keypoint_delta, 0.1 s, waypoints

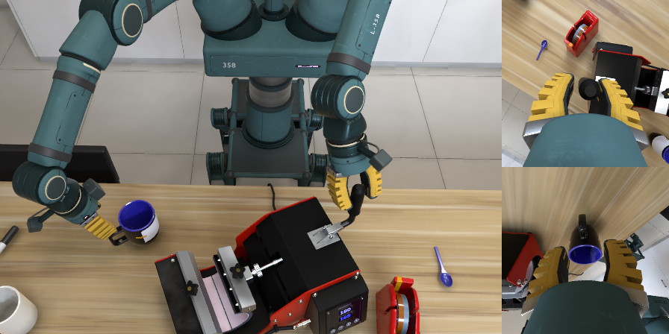R -327 833 469, 23 96 17, -61 1 79, 51. L 195 685 434, 27 86 -43, -91 9 -39, 34. Camera 1735, 0 81 59, 100 0 0

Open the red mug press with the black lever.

R491518494498500501509499498 L502506498525497511477501490
